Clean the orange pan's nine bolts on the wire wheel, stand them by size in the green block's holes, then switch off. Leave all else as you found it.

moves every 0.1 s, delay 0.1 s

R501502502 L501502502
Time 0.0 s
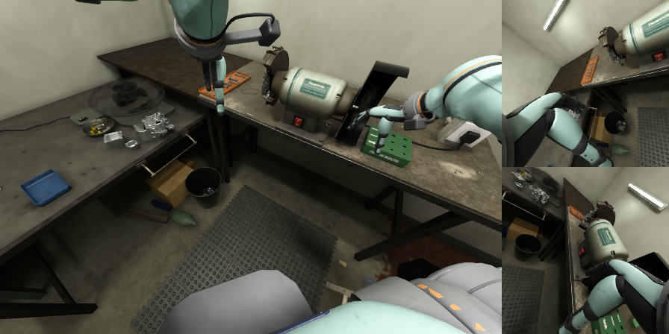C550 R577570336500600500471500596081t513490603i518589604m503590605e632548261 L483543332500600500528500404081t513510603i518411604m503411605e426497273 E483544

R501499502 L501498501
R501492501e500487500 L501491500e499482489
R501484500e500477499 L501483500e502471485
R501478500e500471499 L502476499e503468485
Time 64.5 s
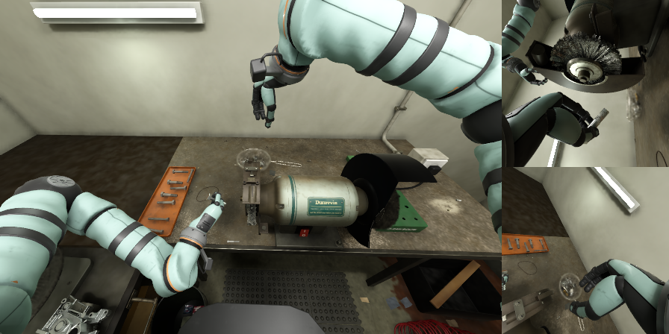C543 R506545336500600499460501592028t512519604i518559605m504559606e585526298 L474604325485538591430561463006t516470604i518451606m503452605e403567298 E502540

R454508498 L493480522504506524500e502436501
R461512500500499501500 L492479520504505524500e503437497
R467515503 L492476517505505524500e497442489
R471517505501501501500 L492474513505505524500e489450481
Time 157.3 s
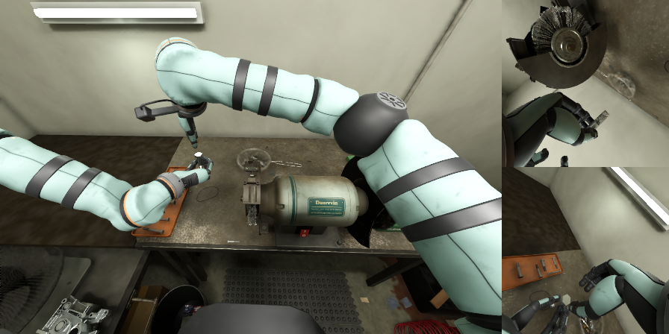C543 R464560339501600500460500591028t513519605i518560606m503560606e546534303 L465580339484516597401493485007t512470605i518451606m503452605e396522286 E502540

hold
hold
hold
hold
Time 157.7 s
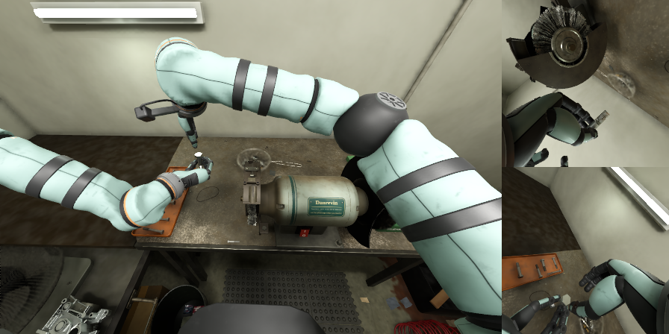C543 R464560339501600500460500591028t513519605i518560606m503560606e546534303 L465580339484516597401493485007t512470605i518451606m503452605e396522286 E502540

hold
hold
hold
hold
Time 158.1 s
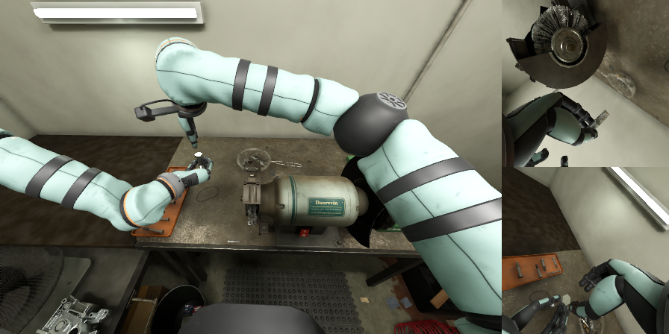C543 R464560339501600500460500591028t513519605i518560606m503560606e546534303 L465580339484516597401493485007t512470605i518451606m503452605e396522286 E502540

hold
hold
hold
hold
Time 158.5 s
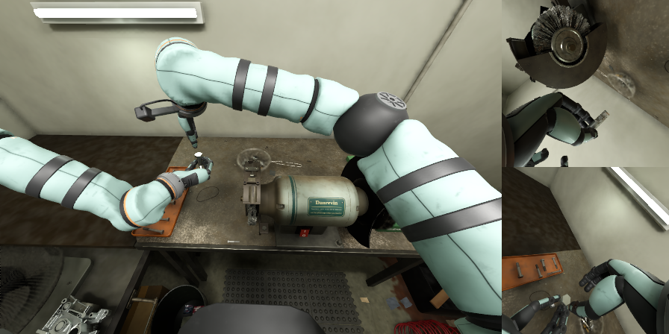C543 R464560339501600500460500591028t513519605i518560606m503560606e546534303 L465580339484516597401493485007t512470605i518451606m503452605e396522286 E502540

hold
hold
hold
hold
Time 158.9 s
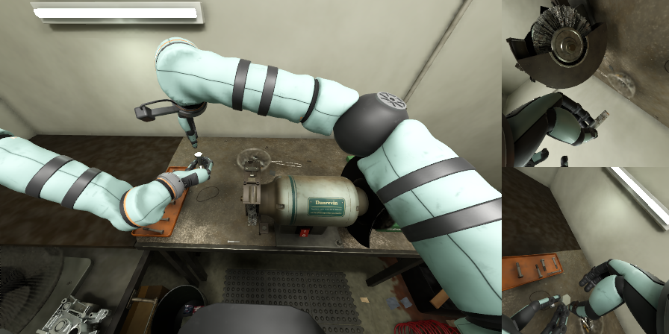C543 R464560339501600500460500591028t513519605i518560606m503560606e546534303 L465580339484516597401493485007t512470605i518451606m503452605e396522286 E502540

hold
hold
hold
R501505499499500501500
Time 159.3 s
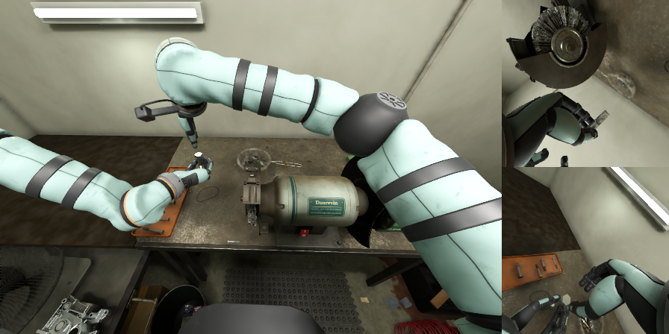C543 R464560339501600500460500591028t513519605i518560606m503560606e546534303 L465580339484516597401493485007t512470605i518451606m503452605e396522286 E502540

R501509500498500501500
R501515502496501502500
R501520503495501502500
R502520503496501502500
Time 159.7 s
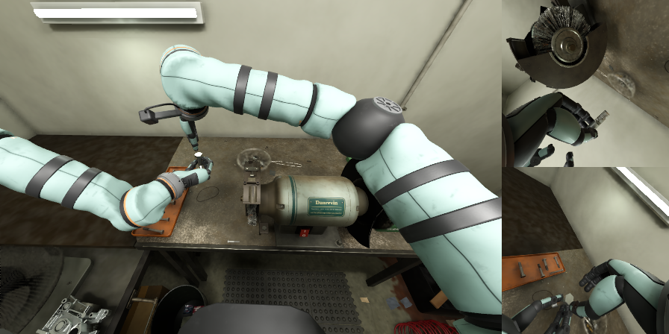C543 R464564340499600497460503592028t513519605i518560606m503560606e546536304 L465580339484516597401493485007t512470605i518451606m503452605e396522286 E502540

R502517502497501502500
R501514500
R501510498 Lm501507497
R501507498
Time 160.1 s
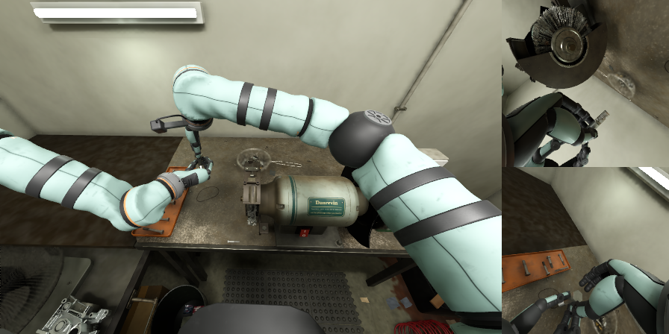C543 R464572341497600492461506592028t513519605i518560606m503560606e547541305 L465580339484516597401493485007t512470605i518451606m503452605e396522286 E502540

R501505499
hold
hold
hold
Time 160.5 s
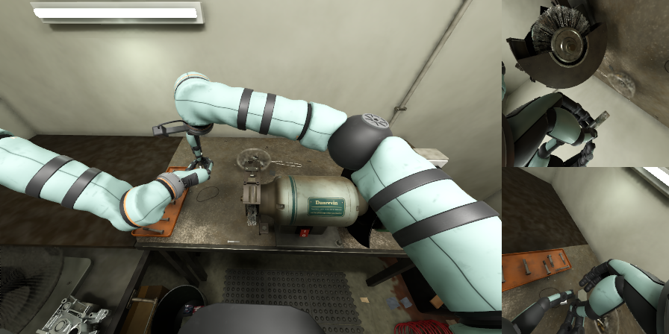C543 R464574341497600492461506592028t513519605i518560606m503560606e547542305 L465580339484516597401493485007t512470605i518451606m504451606e396522286 E502540

hold
Rt500502500i500498500m500498500
Rt500506500i500494500m500494500
hold
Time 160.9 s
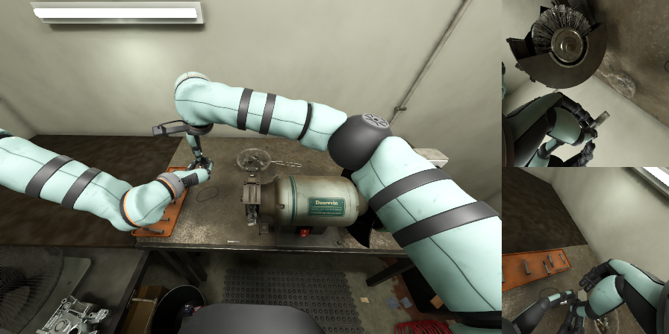C543 R464574341497600492461506592028t513519605i518560606m503560606e547542305 L465580339484516597401493485007t512470605i518451606m504451606e396522286 E502540

Rt500506500i500494500m500494500
Rt500505500i500494500m500494500 Lt501483494m500508496
Rt500501500i500494500
Rt500502499i500497499m500498499
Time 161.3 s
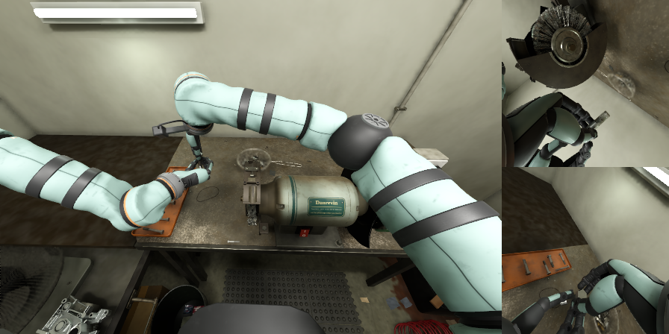C543 R464574341497600492461506592016t513525605i518553606m503554606e547542305 L465580339484516597401493485007t512470605i518451606m504451606e396522286 E502540

Rt500508498i499496499m500497498
Rt501514496i499495498m500496498
Rt501512497
Rm500495498
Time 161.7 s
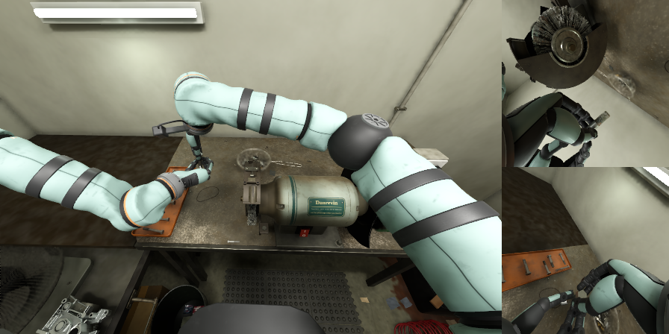C543 R464574341497600492461506592014t513526605i518550606m503553606e547542305 L465580339484516597401493485007t512470605i518452606m504451606e396522286 E502540

hold
hold
hold
hold
